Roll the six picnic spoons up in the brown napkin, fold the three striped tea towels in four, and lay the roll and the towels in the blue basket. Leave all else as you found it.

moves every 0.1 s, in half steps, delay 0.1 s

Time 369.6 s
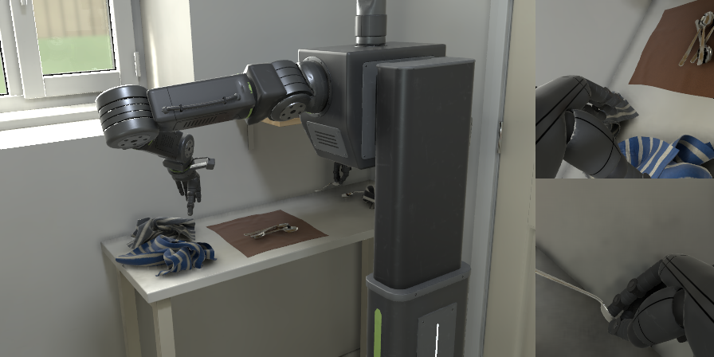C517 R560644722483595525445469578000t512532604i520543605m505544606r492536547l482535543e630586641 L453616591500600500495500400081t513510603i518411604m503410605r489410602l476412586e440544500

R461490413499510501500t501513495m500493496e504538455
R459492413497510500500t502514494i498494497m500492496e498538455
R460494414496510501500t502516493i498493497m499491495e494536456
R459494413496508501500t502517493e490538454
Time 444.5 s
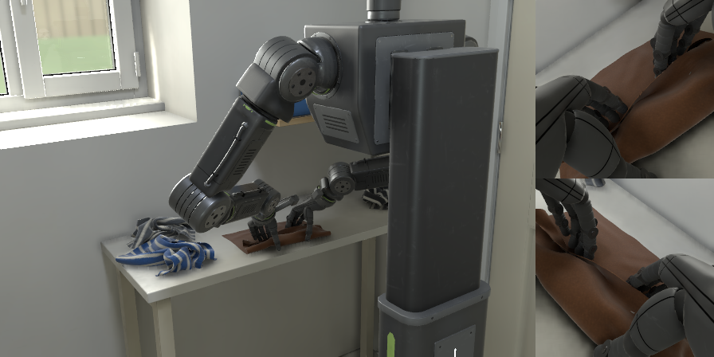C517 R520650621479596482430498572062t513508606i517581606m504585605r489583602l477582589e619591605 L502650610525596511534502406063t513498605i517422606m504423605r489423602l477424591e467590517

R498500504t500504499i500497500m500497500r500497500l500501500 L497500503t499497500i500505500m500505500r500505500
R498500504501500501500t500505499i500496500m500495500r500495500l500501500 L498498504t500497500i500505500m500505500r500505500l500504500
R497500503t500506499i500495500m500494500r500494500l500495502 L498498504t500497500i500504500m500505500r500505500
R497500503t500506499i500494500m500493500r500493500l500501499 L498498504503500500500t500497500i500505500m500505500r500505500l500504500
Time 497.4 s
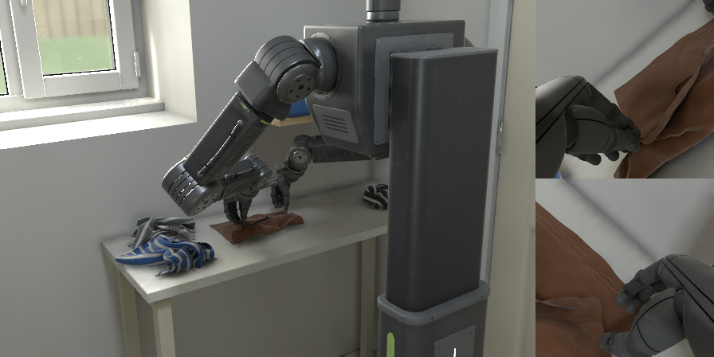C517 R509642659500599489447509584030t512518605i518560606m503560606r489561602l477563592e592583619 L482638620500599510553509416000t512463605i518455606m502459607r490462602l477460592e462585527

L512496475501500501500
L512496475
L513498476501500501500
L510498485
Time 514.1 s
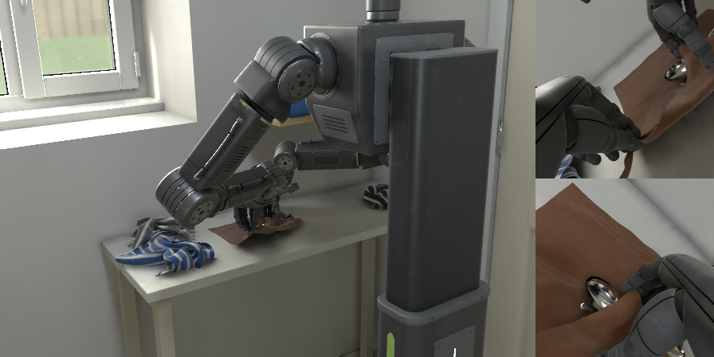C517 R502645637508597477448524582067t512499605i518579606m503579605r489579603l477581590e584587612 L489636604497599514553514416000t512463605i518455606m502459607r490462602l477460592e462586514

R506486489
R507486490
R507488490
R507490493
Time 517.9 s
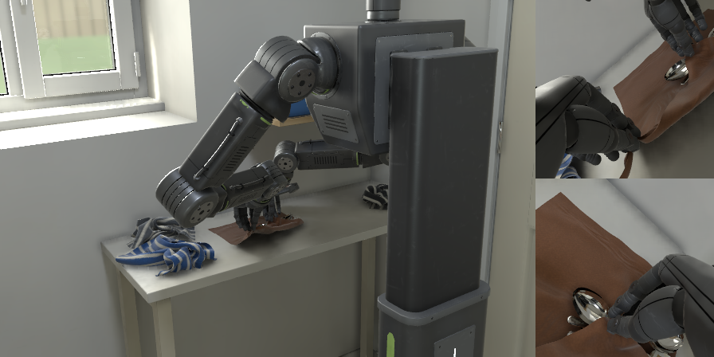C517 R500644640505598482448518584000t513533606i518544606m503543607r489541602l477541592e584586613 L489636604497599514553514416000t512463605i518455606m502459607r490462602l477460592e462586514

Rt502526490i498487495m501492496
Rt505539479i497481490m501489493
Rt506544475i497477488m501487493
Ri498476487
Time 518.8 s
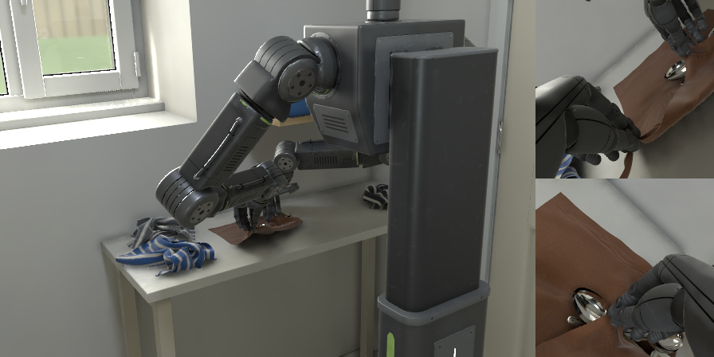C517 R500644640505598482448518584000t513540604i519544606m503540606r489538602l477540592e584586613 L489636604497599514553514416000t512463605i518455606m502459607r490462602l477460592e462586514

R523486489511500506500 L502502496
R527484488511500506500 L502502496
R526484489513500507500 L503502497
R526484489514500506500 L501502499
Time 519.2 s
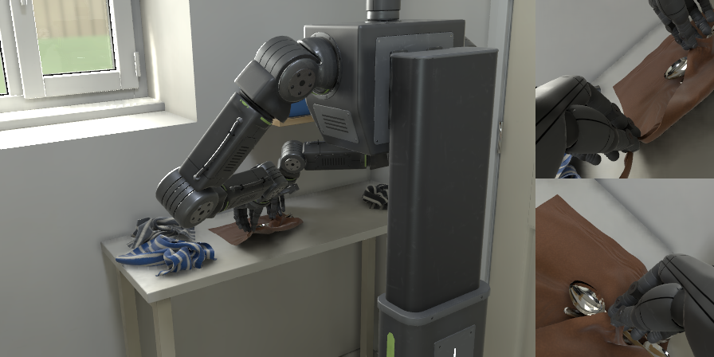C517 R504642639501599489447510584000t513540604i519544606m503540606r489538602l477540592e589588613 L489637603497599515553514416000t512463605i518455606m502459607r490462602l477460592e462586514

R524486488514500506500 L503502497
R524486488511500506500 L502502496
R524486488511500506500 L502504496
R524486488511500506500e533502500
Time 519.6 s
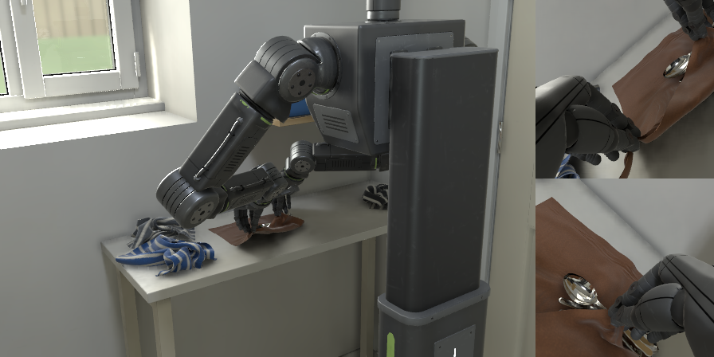C517 R507640638498600497447502585000t513540604i519544606m503540606r489538602l477540592e596589612 L489637603497599515553514416000t512463605i518455606m502459607r490462602l477460592e462586514

R526490487510500505500e531500501 L500504497
R527494488508500503500 L502504496
R527498488 L502504496
R527500488506500500500 L502504496
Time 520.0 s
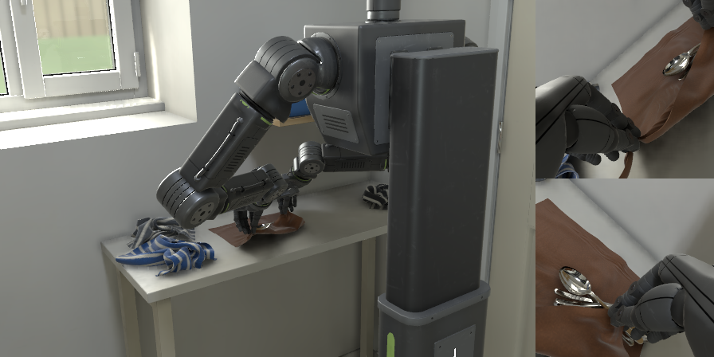C517 R512638636495600502447495585000t513540604i519544606m503540606r489538602l477540592e602590611 L489638603497599514553514416000t512463605i518455606m502459607r490462602l477460592e462586513

R527500488 L502506496
R527500488506500500500 L502506496
R527500488 L502506496
R527502488504500502500 L502504496
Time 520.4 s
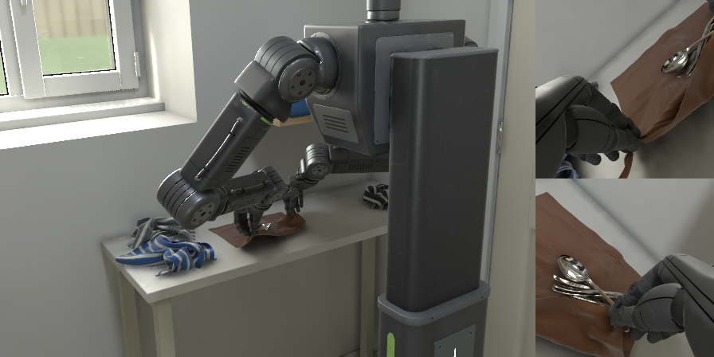C517 R516638634495600505447493585000t513540604i519544606m503540606r489538602l477540592e607590610 L489639602497599515553514416000t512463605i518455606m502459607r490462602l477460592e462586513

R527500488504500502500 L500504494
R527502488506500500500 L500504494
R527500488 L502506496
R524502488504500499500 L502506496
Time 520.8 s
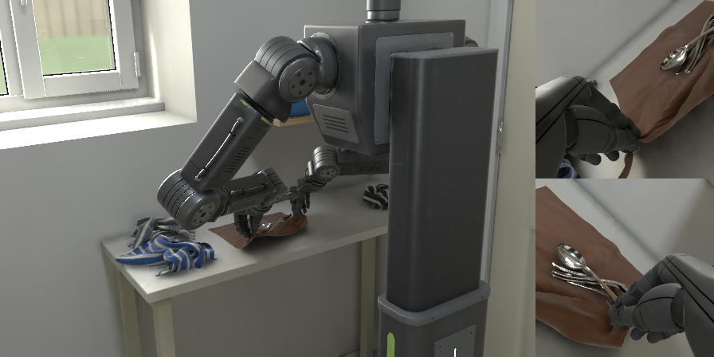C517 R521638633494600508447490584000t513540604i519544606m503540606r489538602l477540592e611590609 L489640602497599514553514416000t512463605i518455606m502459607r490462602l477460592e462586512

R519500491
R510500496
hold
hold
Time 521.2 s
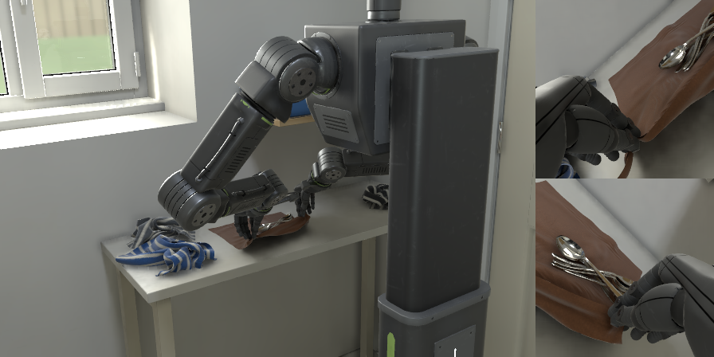C517 R524639632495599509447489584000t513540604i519544606m503540606r489538602l477540592e614590608 L489641602497599514553514416000t512463605i518455606m502459607r490462602l477460592e463587512

R507502496 L502502496
R514506492501500501500 L503504494
R522508488 L504506493
R523508486 L506506492
R523508489501500501500 L506506492
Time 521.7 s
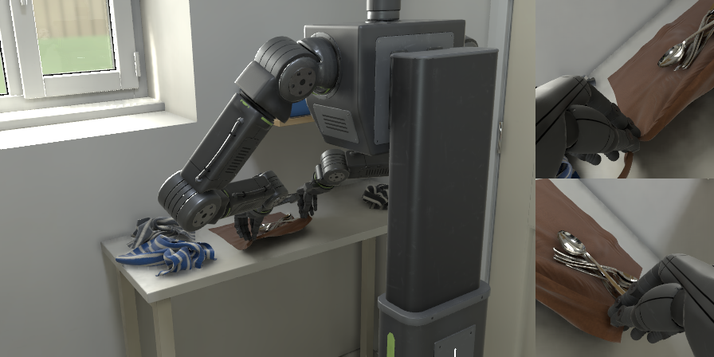C517 R526640630494599510447489584000t513540604i519544606m503540606r489538602l477540592e616590607 L490642601497599515553514416000t512463605i518455606m502459607r490462602l477460592e463587512

R523510489 L504508493
R523510489503500503500 L503508492
R523510489 L503508492
R523510489 L503506492
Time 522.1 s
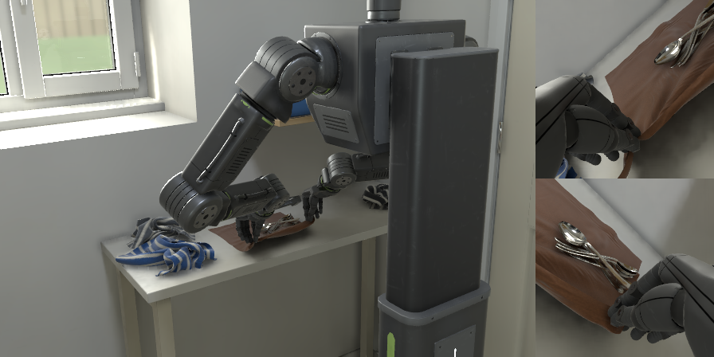C517 R529641629493599510447487584000t513540604i519544606m503540606r489538602l477540592e620590606 L490644600497599515553514416000t512463605i518455606m502459607r490462602l477460592e464587511

R523510489503502500500 L503508492
R521510491 L502508490
R521510491 L502510490
R523512492m502487492e517494500 L500510489
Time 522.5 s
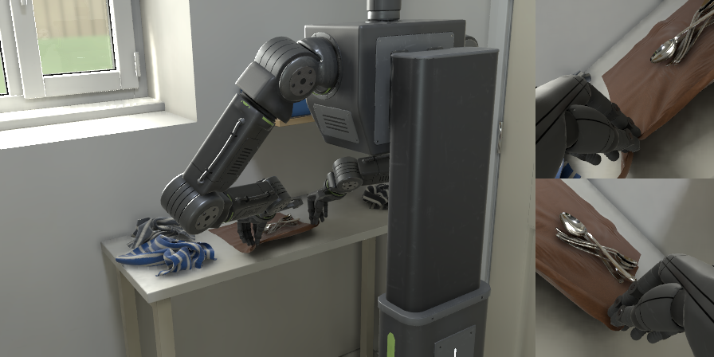C517 R532643627492599511448486584000t513540604i519544606m503541607r489538602l477540592e623590604 L491645599497599515553514416000t512463605i518455606m502459607r490462602l477460592e464588510

R523514492 L500510489i497525487
R523516492t506533478i496478488 L500510489
R523516492t506531479 L500512489
R523516492 L500512489
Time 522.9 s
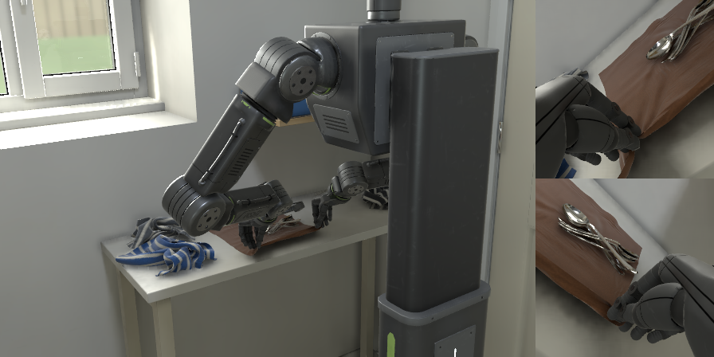C517 R535646625492599511448486584000t512546603i519542605m502539606r489538602l477540592e625590604 L492647598497599515553514416000t513462605i519453607m502459607r490462602l477460592e465588510

R523516492 L499512490e497498497
R523516495 L499512490501500501500e497498497
R523516495 L496512490
R518512499 L496508490
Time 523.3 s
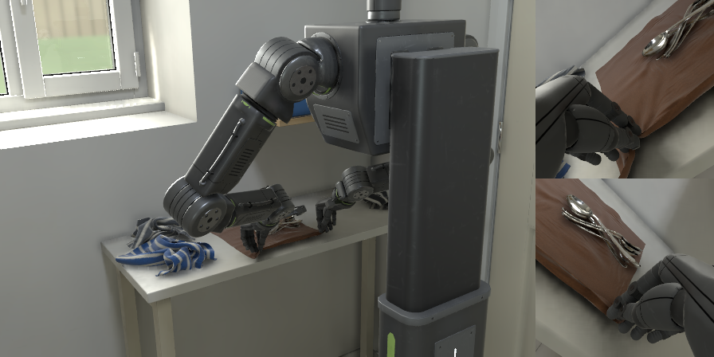C517 R538648623492599511447486584000t513547602i519542606m503538605r489538602l477540592e628590602 L494649597498599516552514416000t513461605i519453607m502460607r490462602l477460592e466589509

Rt505529480
R507502502 Lt505471480
L499500499t507477483i497521489m500503498
Rt507524483i496479488m500497499 Lt507478484
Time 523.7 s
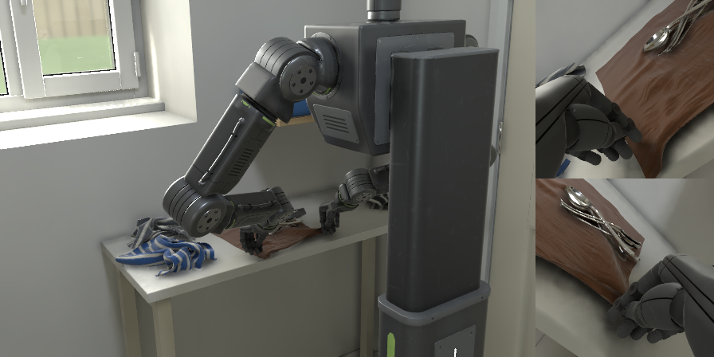C517 R540650623493599512448486584000t510554598i518539604m505530600r489538602l477540592e629589602 L493650596497599515552515416000t511447599i518459605m504468601r490462602l477460592e465589509

Rt507519486
Rm500498499 Lt501516505i499500500m499490503r500496500l500496500
hold
Rt507518487i497483490l499500500 Lt501513505i499502500m499491504
R500498497t505508495i498490495m500503501r500503500l499502500 Lt503498499i498510496m500495503
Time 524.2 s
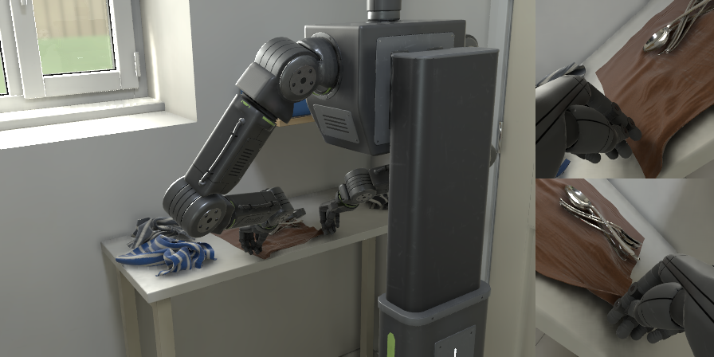C517 R540650623493599512448486584000t511555598i518538604m504531601r489538602l477540592e629589602 L493650596497599515552515416000t511450600i518457606m504467601r490459602l477458591e465589509

R502498496t503494503i499497499m499508503l499503500 Lt502501501i499508496m499494503
R503498494t503481505i500508501m499512503r500508500l500509500 Lt501511505i501502498m499491504
R504498496t501482507i500502501m499510504r500503500l500503500 Lt501512505i501500498m498490504
R504498496t501477507i500507501m499513504r500507500l500506500 Lt500513505i501499498
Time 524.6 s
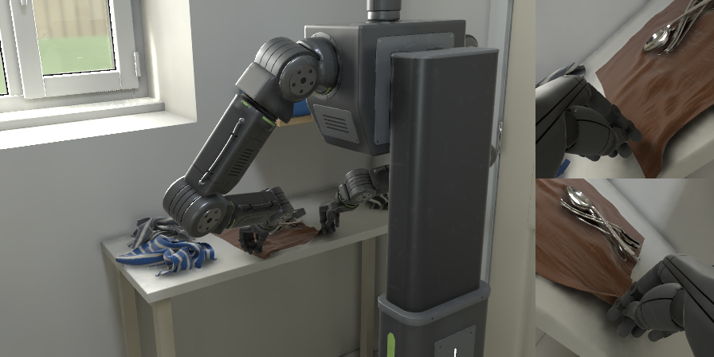C517 R540650623493599512448486584000t511554598i518541605m504532600r489542602l477543592e629589601 L493650596497599515552515416000t511451600i519458605m504467600r490458602l476456592e465589509

R504498496t502476507i500512501m499520506r500510500l500509500 Lt500511504i500500497m498491503
Rt501471507i500513500m499519505r501508500l499511500 Lt500508503i500501498m498493503
Rr500508500l500508500 Lt499508503i500501499
Rt501472508r500504500l500504499 Lt499510503i501500500m498494503
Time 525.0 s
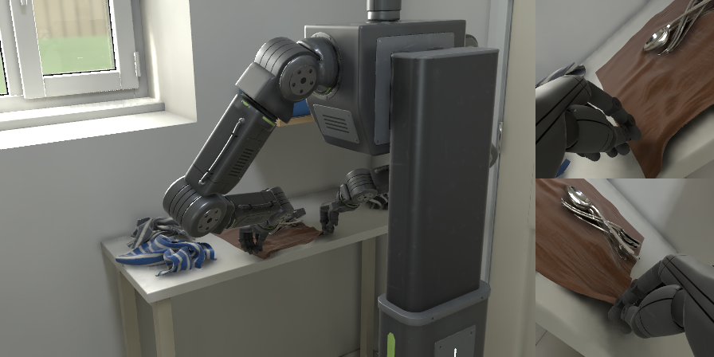C517 R541650622493599512448486584000t512551596i518541603m504535598r489552602l477553592e630589601 L493650596497599515552515416000t512452601i519458603m503464600r490458602l476456592e465589509

Ri500514503
Rt500474507i501515504m499516507l500501500 Lt499508503i501500500m499494503
Rt499474507i501515505 Lt498508503
Rt499474507i502516506m499516507
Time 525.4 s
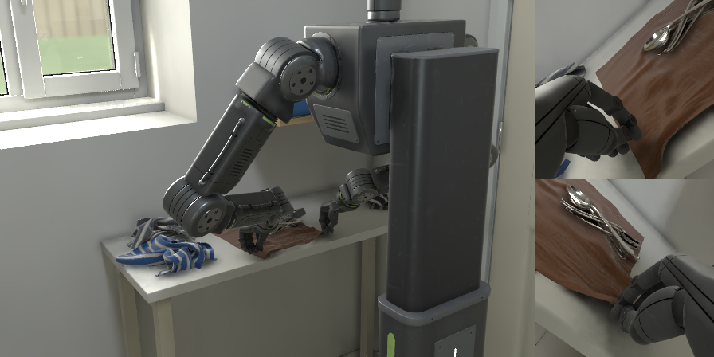C517 R541650622493599512448486584000t512548596i518541601m504535596r489556602l477558592e630589601 L493650596497599515552515416000t512452601i520459602m503462601r490457602l476456592e465589509

Rm499517508
Rt498474507i502516506
Ri502516506m498517508
R501498499t498477506i501512503m499515507 Lt497508503
R500490500t499491502i499502500m499510504 Lm500496502
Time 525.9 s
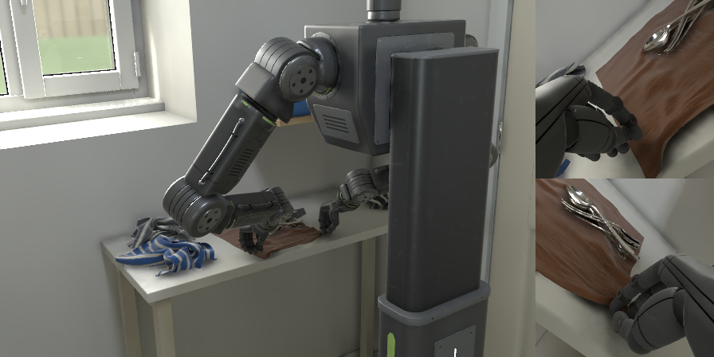C517 R541650622493599512448486584007t512531601i520554607m503547602r489556602l477558592e630589601 L493650596497599515552515416000t512452601i521459602m503462601r490457602l476456592e465589509

R500480500m500506502 Li501499501
R499474501t501499501i499500499 Lt496509503
R499472501t501500501 Lm499496502
R496472504 Lt496510503
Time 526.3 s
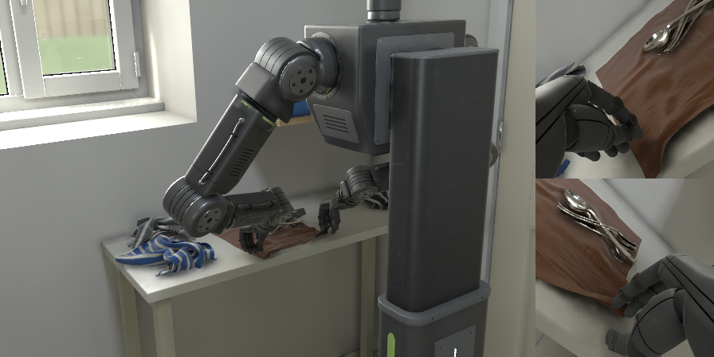C517 R541647623493599512448486584021t511522603i519556607m503556605r489556602l477558592e630589602 L493650596497599515552515416000t513453602i521459603m504462601r490457602l476456592e465589509

R494474508t501498501i499503499m500503500r500503500l500503500
R487478518497498503500t501498501m501502500 Li501499501
R478482526494496503500t501497501i499503499m501503500r500504500l500504500
R472486535491494503500t501496501i500504500m500504501r500504500l500504500 Lt496510503m500495503
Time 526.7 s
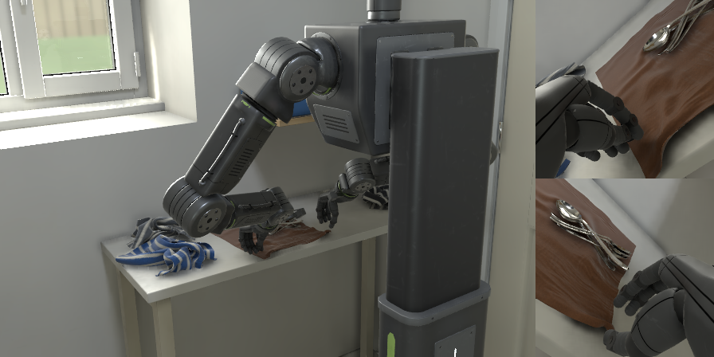C517 R539643624492599511448486584025t512521604i518558606m503558605r489558602l477560592e630588603 L493650596497599515552515416000t513453602i522459603m503462601r490457602l476456592e465589509

R468488539492494500500i500503500 Li500499500
R466490540492494500500t500495500i500505500m500505500r500505500l500505500e469490535
R465490541492496500500t500498500i500502500m500501500r500502500l500502500e469488535
R466490543491496503500t500494500i500506500m500505500r500506500l500506500
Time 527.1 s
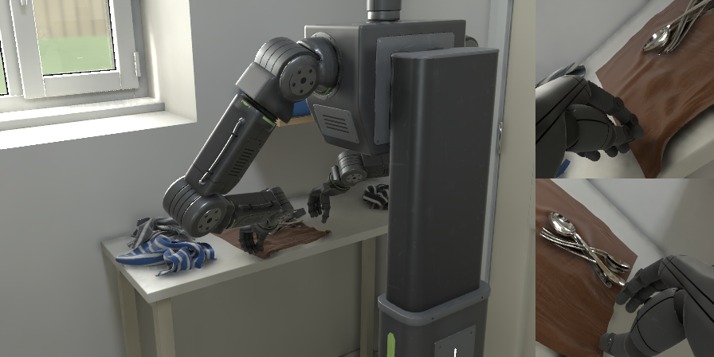C517 R534641631492599506445491583033t513517605i518562606m503562606r489562602l477564592e626587608 L493650596497599515552515416000t513454603i522458604m504462601r490457602l476456592e465589509

R466488543491494503500t500498500i500502500m500502500r500502500l500501500 Lt495509502m499495502
R466488543491494503500t500493500i500507500m500507500r500506500l500506500
R468488539493494501500t500495500r500505500
R478492526 Lt495508502m500496502
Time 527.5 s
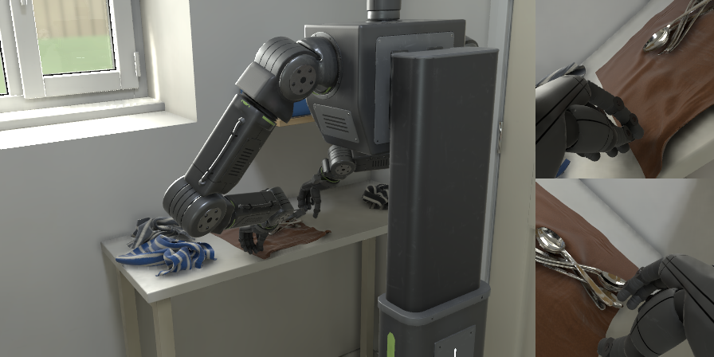C517 R528639638491600500442495581042t513512605i518567606m503567605r489567602l477569592e620585613 L493650596497599515552515416000t513454602i522458604m503462601r490457602l476456592e466588509

Lt495506502i501500500
R497498503
hold
Lt495508502i500499500
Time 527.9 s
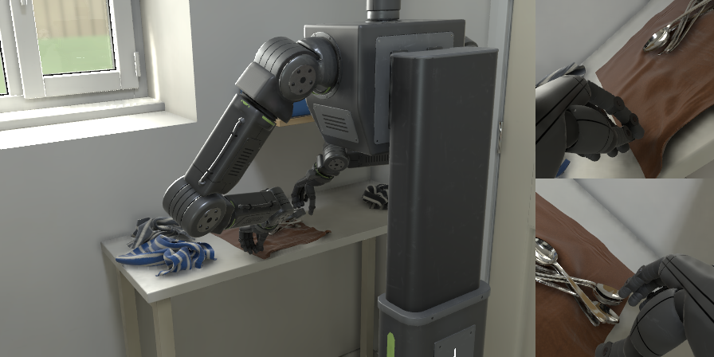C517 R525639641491600498441496581050t513508605i518571606m503571605r489571602l477573592e618584615 L493650596497599515552515416000t513454602i522459604m504461601r490457602l476456592e466588509

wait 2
Lt495506502i500501500
R499500499t500499500m500501500l500501500 Lt495507502
R494500497 L500496497t495511503i500499500m499493503r500498500l500497500
R490502498 Lt495515503i501494501m499491503r500496500l500495500
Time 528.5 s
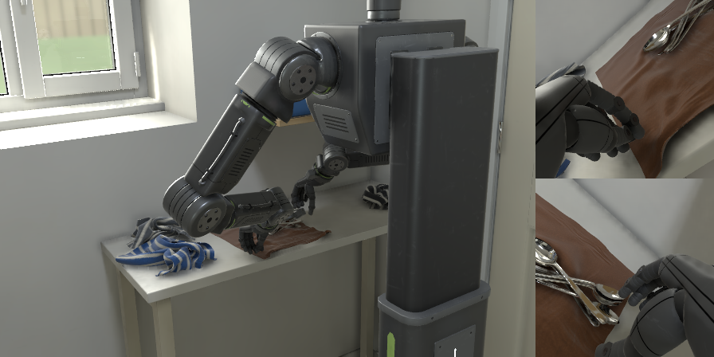C517 R524639641491600498441496581051t513508605i518571606m503571605r489571602l477573592e617584615 L493650596497599515552515416000t513454602i523459603m504461601r490457602l476456592e466588509

R489502497500500497500 L500494497t495516503i501492501m499490503r500495500l500495500
R487502498
R486502497 L500494497i499497501
R486502497501502499500i500501500r500501500 Lt499505500i497498500m501497500r500498500l500498500
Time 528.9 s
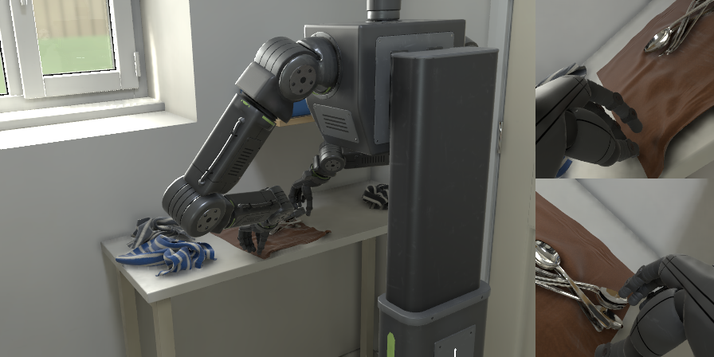C517 R522639641492600498441497581051t512507605i518571606m503571605r489571602l477574592e615585615 L493649596497599515552515416004t509468605i523451604m503452603r490453602l476451592e465588508

R486502497 L500494497t501502500i497499500m501498500
R487502498 Lt502501500m500499501
R486502497501500499500 L500494497i499500501m500500501
R489502497500500497500 Lt502500500i499500501
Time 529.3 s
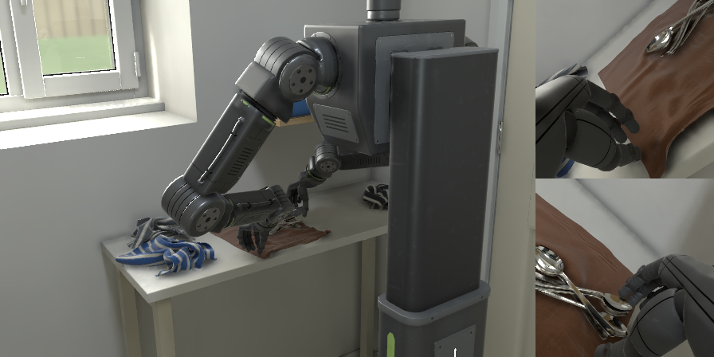C517 R520640641492600499442497581052t512507605i518571606m503571605r489572602l477574592e612586615 L492649596497599515552515416008t510471605i520450605m503450604r490451602l476449592e465588508

R489502497 L499494499i499501500
R487502495500500497500t500499500i500501500m500501500r500501500l500501500 Lt501501500i499499500m500499501r500498500l500498500
R486502497501500499500 L501494499i499499500
R486502497 L501494499
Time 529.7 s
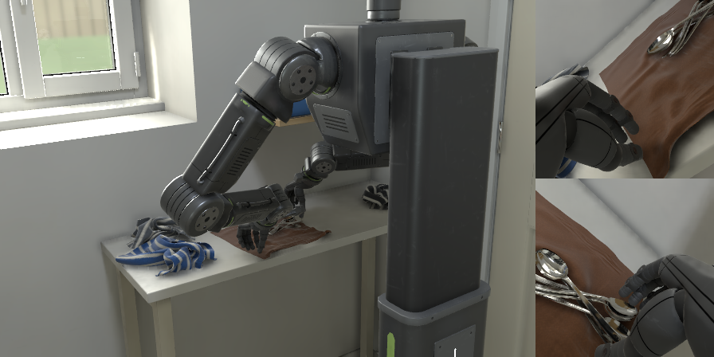C517 R517640641494600499442498581052t512507605i518572606m503572605r489572602l477574592e609586615 L492648596497599515552515416009t511472605i519450605m503450605r490450602l476448592e465588508

R487502498501500499500 Lt501500499i499500500
R487502498501500499500 L500494497
R487502498503502497500t500499500i500501500m500501500r500501500l500501500
R487502498 L500494497t501502500i500498500m500499500r500499500l501498500
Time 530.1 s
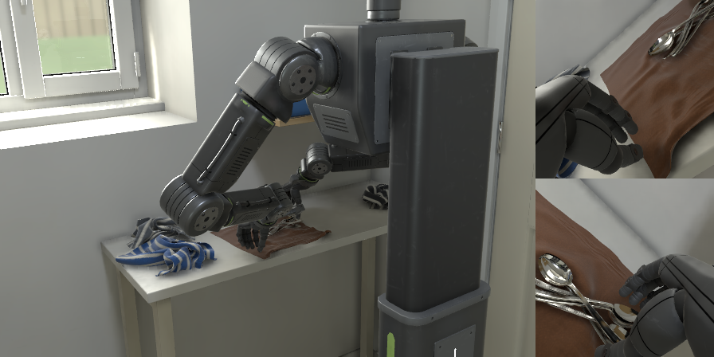C517 R515641641495600500442497581053t512507605i518572606m503572605r489573602l477575592e606587615 L492647595497599515552515416009t512472604i518450605m503449605r490449602l476447592e464588508

R486502497
R486502497500500497500 L500494497i500499500m500499500r500499500l500499500
R487504498 Lm500499500
R487504498 L500494497
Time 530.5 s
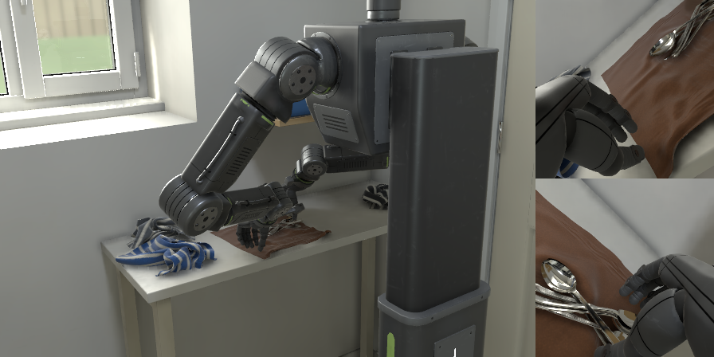C517 R513642640497600500442498582055t512506605i518573606m503573605r489574602l477575592e603588614 L492646595497599515552515416012t513473604i518448605m503448605r490448602l477446592e464587508

R487502498501500499500t500499500 L499494499t500502500i500498500m500498500r500498500l500498500
R489502497 L499494499
R489504497501502499500 L499494499
R489506497501502499500 L499494499500502500500
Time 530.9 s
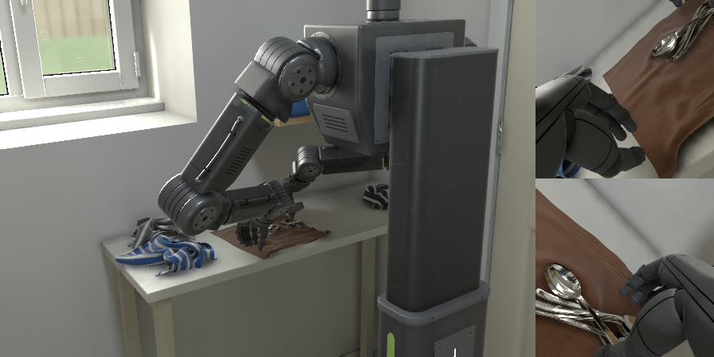C517 R510643640498600501442498582055t512505605i518573606m503573605r489574602l477575592e600588614 L492646595497599515552515416016t513475604i518446605m503447605r490446602l477444592e464587507

R489506497 L499494499t500501500i500499500m500499500r500498500l500499500
R490508498501500499500 L499492499499506499500
R493510498 L497492500497508500500m500499500r500499500
R497512500 L497490500497510500500t500502500i500498500m500498500r500498500l500498500
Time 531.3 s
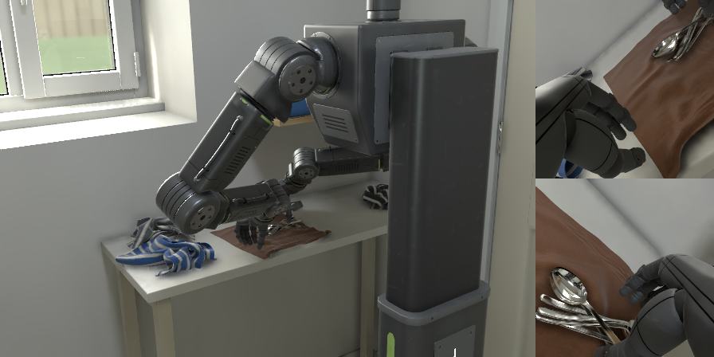C517 R508644640499600501443498582055t512505605i518573606m503573605r489574602l477575592e598589613 L491645595498599515551514415017t513476604i518446605m503446605r490444602l477443592e463586507

R500512500e494498503 L496490498497510500500r500499500
R501512499 L496492498499510499500
R501512499 L496492498499508499500t500502500i500498500m500498500r500498500l500498500
R501514499 L496492501499508499500
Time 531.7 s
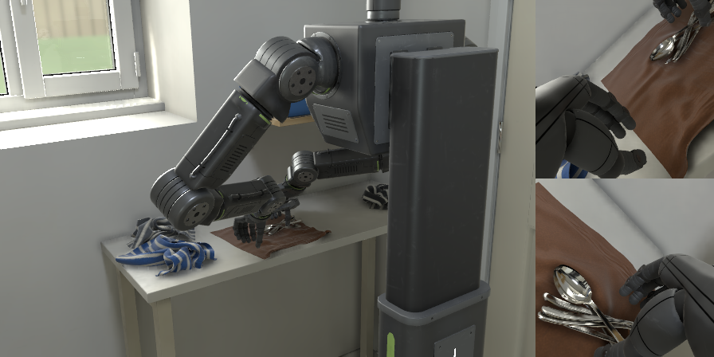C517 R508646640499600502443498582055t512505605i518573606m503573605r489574602l477575592e596588613 L490643595499599514546512412021t512477604i518444605m503444605r490443602l477442592e460584507

R501514499 L494492500497510500500t500501500i499500500m500499500r500499500l500499500
R501512499 L494492500497510500500t500502500i500498500m500498500r500498500l500498500
R501512499 L496492498499510499500
R501512499 L496492498499508499500
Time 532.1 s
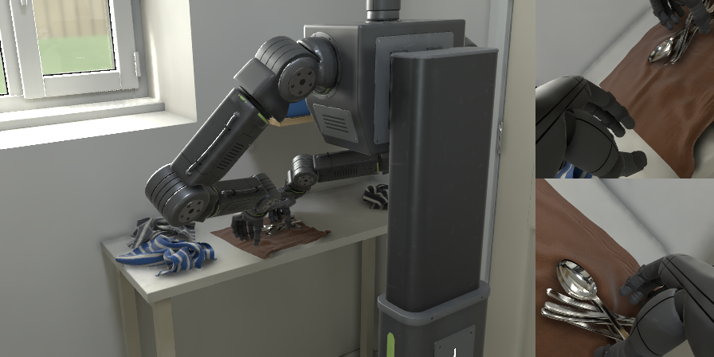C517 R508649640499600502443498582055t512505605i518573606m503573605r489574602l477575592e596589612 L489642595500599512541511409025t512479604i518442605m503442605r490441602l477440592e458582507

L497492500499506499500
R501504499 L499496499
L501498499500502500500
hold
